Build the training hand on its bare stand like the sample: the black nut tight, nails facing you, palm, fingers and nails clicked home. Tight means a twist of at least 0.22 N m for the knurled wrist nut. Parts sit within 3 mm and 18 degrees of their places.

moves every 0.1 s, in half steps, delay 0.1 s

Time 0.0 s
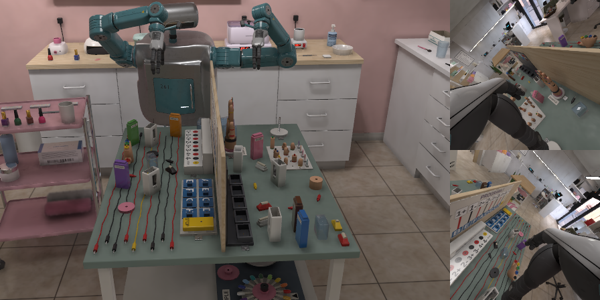C527 R435639714500600500490500400096t515488623i521606624m504606625e368610757 L536644748500600500509500600096t515512623i521394624m504394625e576651799

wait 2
R500502500
Re499496501 L500502500e501496511
Re499492501 Le501492517
Re497490500 Le503488521
Re497488500 Le501486523
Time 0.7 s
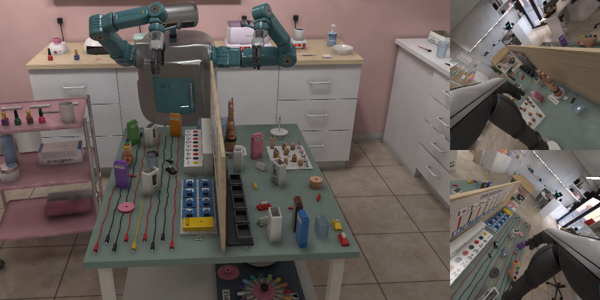C527 R435639714500600500490500400096t515488623i521606624m504606625e368609758 L536645748500600500509500600096t515512623i521394624m504394625e576650801

Re497486503 Le502484528
Re497484503 Le502482528
Re497482503 Le502480531
R500502500e497480503 L500500500e502476534
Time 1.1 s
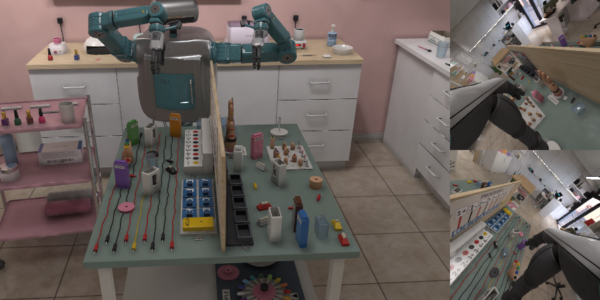C527 R435639714500600500491500400096t515488623i521606624m504606625e368606758 L536645748500600500509500600096t515512623i521394624m504394625e577647806

Re497480503 Le501474535
Re497478503 Le501472535
Re497476503 Le499468537
Re497474503 Le499466537
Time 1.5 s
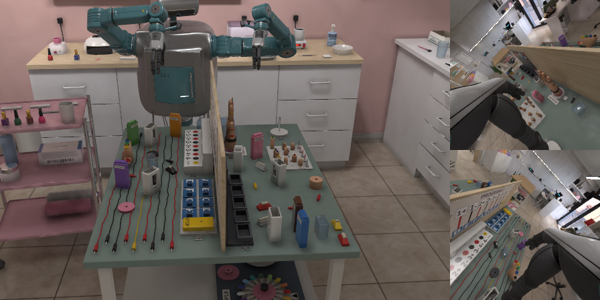C527 R435639714500600500490500400096t515488623i521606624m504606625e367602759 L536645748500600500509500600096t515512623i521394624m504394625e577642813

Re499474504 L500502500e499464537
Re499476504 Le499464531
Re500478503 Le499466528
Re500478503 Le499466526
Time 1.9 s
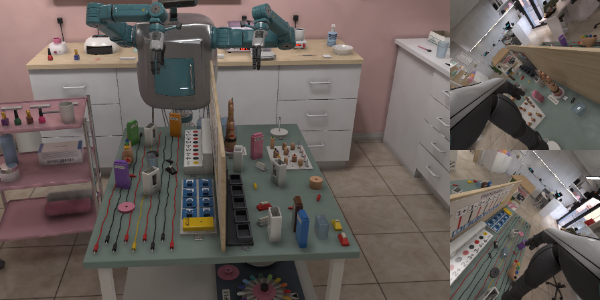C527 R435639714500600500490500400096t515488623i521606624m504606625e366596760 L536645748500600500509500600096t515512623i521394624m504394625e577634820

Re500478503 Le500468524
R500500500e500478503 Le499468523
Re500478503 Le500468521
Re500478503 Le500468518
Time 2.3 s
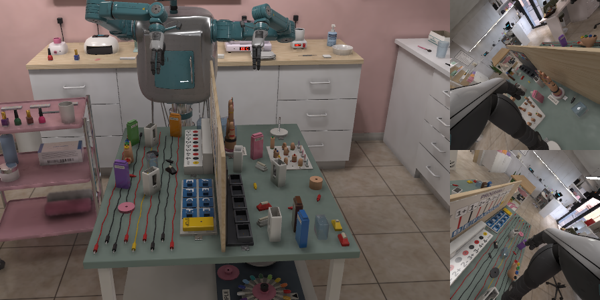C527 R435639714500600500490500400096t515488623i521606624m504606625e366590760 L536645748500600500509500600096t515512623i521394624m504394625e577626826

Re501478501 Le500470516
Re501476501 Le500468516
Re501476501 Le498464517
R500500500e503474503 Le500462516
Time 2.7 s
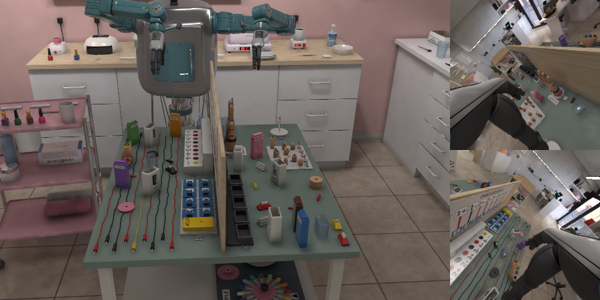C527 R435639714500600500490500400096t515488623i521606624m504606625e367587761 L536645748500600500509500600096t515512623i521394624m504394625e577621829

Re503476503 Le499466513
Re501480501 L500498500e499470510
R500498500e501478501 Le499466510
Re503480503 Le499468510
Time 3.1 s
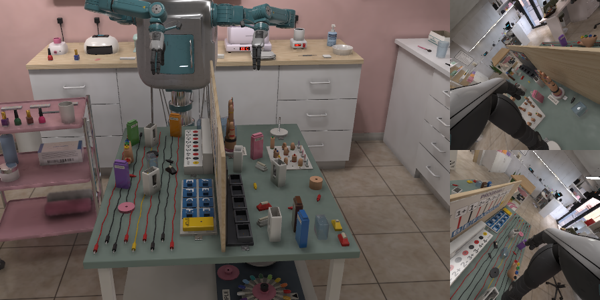C527 R435639714500600500490500400096t515488623i521606624m504606625e367582761 L536645748500600500509500600096t515512623i521394624m504394625e577614832

Re503484500 Le501474508
hold
Re501488501 Le499482504
hold
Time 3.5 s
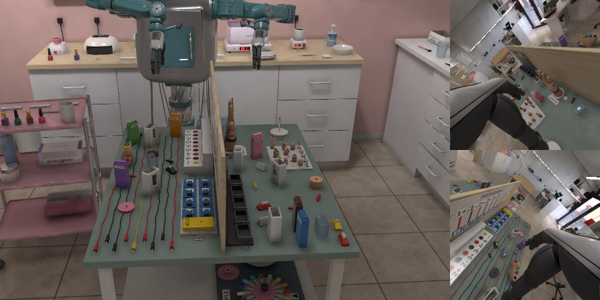C527 R435639714500600500491500400096t515488623i521606624m504606625e368579761 L536645748500600500509500600096t515512623i521394624m504394625e577608833

Re501488501 Le500486503
R500500500 L500500503
hold
hold
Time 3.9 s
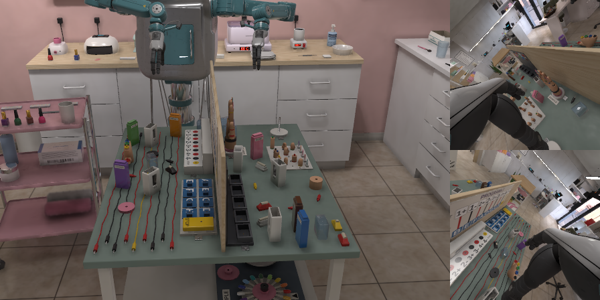C527 R435639714500600500491500400096t515488623i521606624m504606625e368577761 L536645748500600500509500600096t515512623i521394624m504394625e577606834

hold
R497502503 L500498500500502500500m500501500
R489516509500498500500t500506501i500494501m500494500 L502498504500516500500t500494501i500506501m500506500
R478534518500494500500t500511501i500489501m500488500 L502496510500532500500t500489501i500511501m500512500e494520513
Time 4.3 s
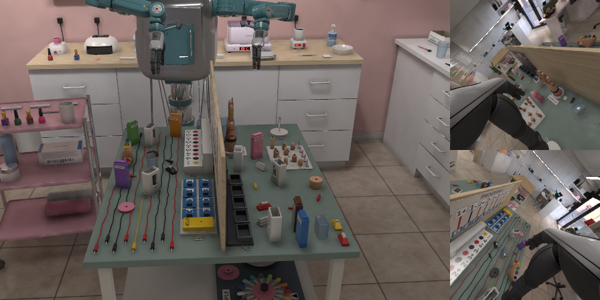C527 R434640714500600500491500400096t515488623i521605624m504606625e368577761 L536645748500600500511500599096t515512623i521395624m504394625e577606834

R468554528500490500500t500511501i500488501m500488500 L502496515500548500500t500488501i500512501m500512500e491538516
R458568535500486500500t500512500i500489500m500488500 L501498517500560500500t500488500i500512500m500512500e489550504
R450580541500480500500t500506501i500497500m500498500 L502504513500570500500t500488500i500511500m500512500e491552489
R446584543500476500500t501523499i500486500m500493499 L502508507500576500500t500488500i500510500m500512500e495538472
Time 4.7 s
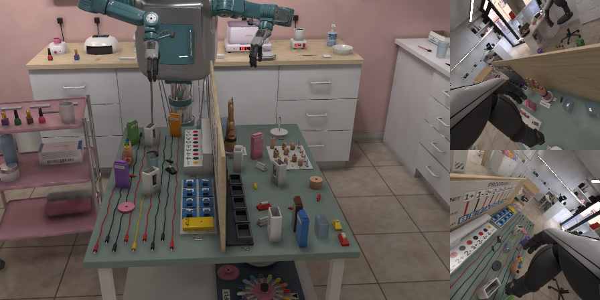C527 R427651721500600500499500400073t515503625i521590626m504591625e360582762 L537644751500600500546500589071t515496624i521411626m504410625e575613836

R445588545500476500500t500502500i500498500m500497500 L500510500500578500500t500488500i500511500m500512500
R447586544500478500500t501516498i500489499m500492499 L500512494500578500500t500499500i500500499m500501500
R453580541501480499500t499492500i500504500m500500501e449542524 L499512492500578500500t501488499i500508499m500504499
R458568535501484499500 L499510492499578499500t499500500i500503500m500503500
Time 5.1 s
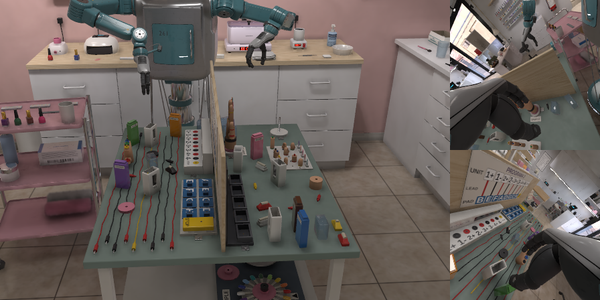C527 R416669730500600499516500401051t516517624i521581625m504585625e347592766 L536647751499600500586500551052t515486625i521420625m504420625e575616829

R466552526500490500500i500506500 L501508490499578499500t500497500i500505500m500505500
R476538519500494500500 L501508490500578500500t500490498i500507499
R488520511 L499508489500578500500t502470492i499519496m500509498
R496508504 L499510489499578499500t500497500i500502500m500502500
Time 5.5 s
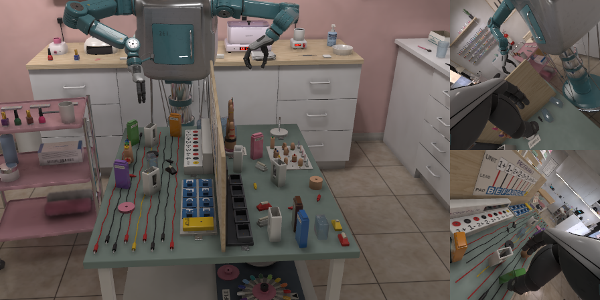C527 R410680735501600500523500403065t515507625i521587626m504587626e340598771 L536648749499600500600501497034t515476623i521429624m504425625e578604815

L501510490499578499500t499511502i500493501m500499500
L501508490500578500500i501489502m500496501e474438418
L499508489500578500500e468454421
L496510489500578500500e464464426
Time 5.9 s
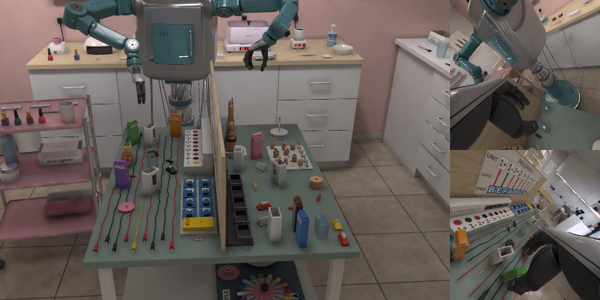C527 R410680735501600500523500403066t515507625i521587626m504588626e339599771 L537650747500600500583500444038t515479624i521426625m504426625e574589798

L496508489500578500500e457458428
L498508487500578500500e455460433
L499508486499578499500e455462445
L501510487499576499500e457470452
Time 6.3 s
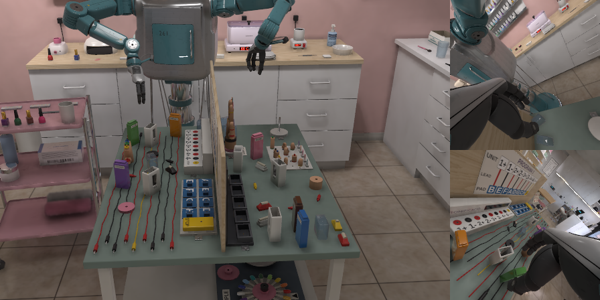C527 R410680735501600500523500403066t515507625i521587626m504588626e339599771 L536652744500600500540501408040t515481624i521426625m504426625e565581783

L501510487500570500500
L498510487500562500500
L498508487499550501500
L499506492499536501500
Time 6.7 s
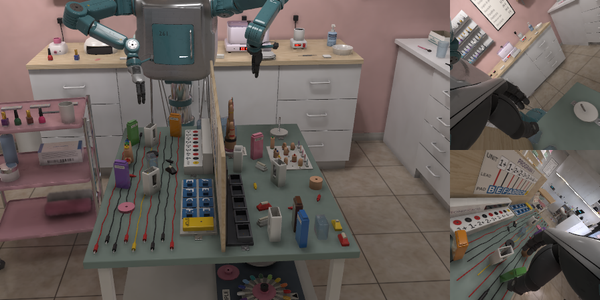C527 R410680735501600500523500403066t515507625i521587626m504588626e339599771 L536654742500600500493500400040t515481624i521425625m504426625e558576774

L500504494500520500500
hold
hold
hold
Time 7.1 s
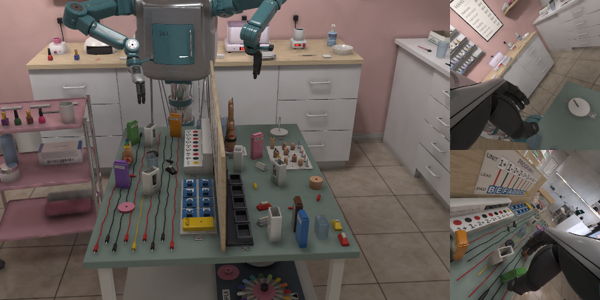C527 R410680735501600500523500403066t515507625i521587626m504588626e339599771 L536655741500600500480500402040t515481624i521425625m504426625e556576772

hold
B498502498
B496506495
B493511492
B489516489
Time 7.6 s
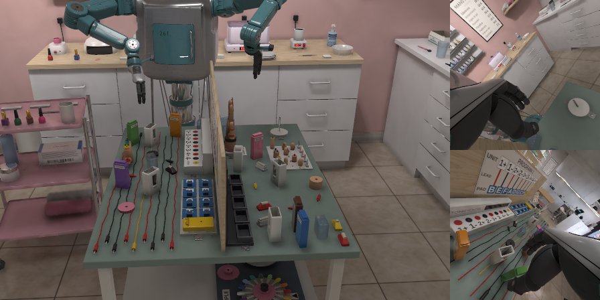C527 R410680737501600500522500402066t515507625i521587626m504588626e340599773 L536655741500600500479500402040t515481624i521425625m504426625e556576772

B486520486
B483524482
B481529479
B479533476
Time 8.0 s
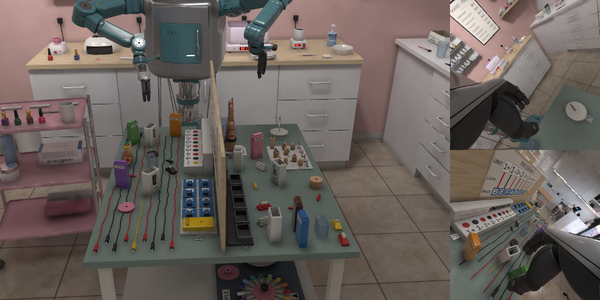C527 R416680744501600500517500401066t515507625i521587626m504588626e346599782 L542655742500600500475500403040t515481624i521425625m504426625e562576772

B476536473
B473540471
B471543469
B470546466
